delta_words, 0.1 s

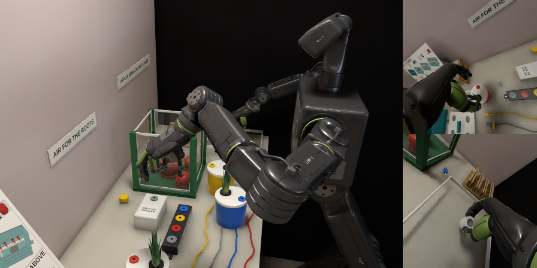R 182 762 1556, -1 100 1, -98 -1 18, 30, tips 15 27 124, 24 69 125, 6 75 125, -10 41 58, -21 40 53. L -87 507 787, 1 100 -1, 99 -1 15, 73, tips 15 -3 124, 24 -91 125, 6 -91 125, -10 -40 66, -22 -40 59. Base. Camera 835, 1 44 90, 100 -2 0

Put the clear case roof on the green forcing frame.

R left 5 up 43 near 5 close 15t501513497i499493499m500493499r500501498l500501499 L near 1 tipaway 0 open 1t500500500i500500500m500500500r500500499l500500500 B500500500
